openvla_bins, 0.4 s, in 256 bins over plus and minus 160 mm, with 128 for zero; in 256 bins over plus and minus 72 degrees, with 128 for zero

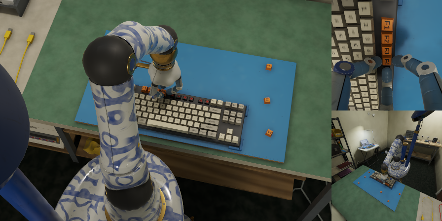R -1 -60 1403, 2 46 89, 68 -66 32, 16, tips 0 -18 146, 16 9 147, -9 6 146. Base. Camera 2132, -3 -46 -89

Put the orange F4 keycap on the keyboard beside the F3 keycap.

128 125 124 128 128 128 31 128 127 128 128 128 128 128 128 128 128 128 128
